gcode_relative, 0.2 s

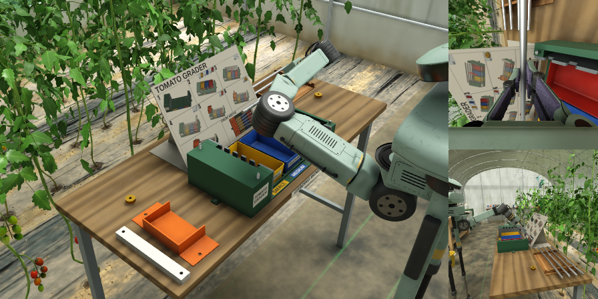R 772 -277 160, 67 6 -74, -75 0 -67, 11. Base. Camera -1 949 957, 51 -62 -59, -77 -63 0

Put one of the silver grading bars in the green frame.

G91 G1 X-8.6 Y44.2 Z3.8 A0.6 B0.3 C0.5 S0.0
